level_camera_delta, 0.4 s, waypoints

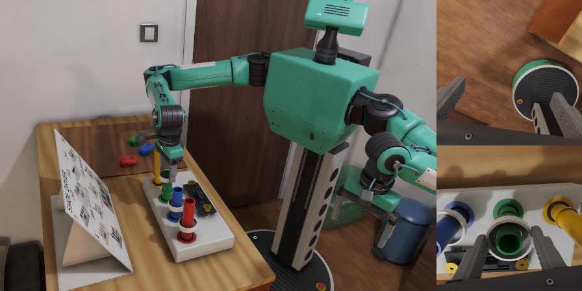R -95 674 975, 0 100 2, -54 -2 84, 56. L 394 554 645, 1 100 0, -70 0 71, 110. Base. Camera 833, 5 49 87, 99 -11 0

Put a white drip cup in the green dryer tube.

R500543500500500500495 L500500500 B500500500
